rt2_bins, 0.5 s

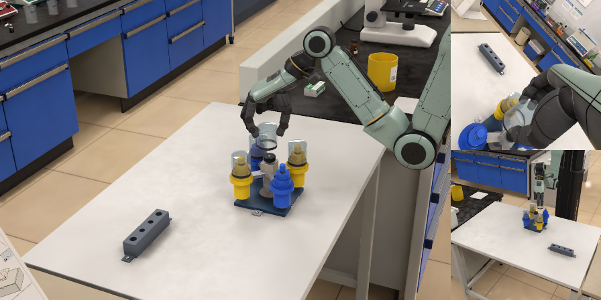R 485 229 1057, 2 0 -100, 73 68 1, 43, tips 20 23 148, 31 85 150, 8 85 150, -14 52 67. Base. Camera -545 1249 1755, 68 -58 -46, -66 -75 -3

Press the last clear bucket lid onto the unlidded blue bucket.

0 87 131 111 128 128 150 194 128 128 128 128 128 128 128 128 128 128 128 128 128 128 128
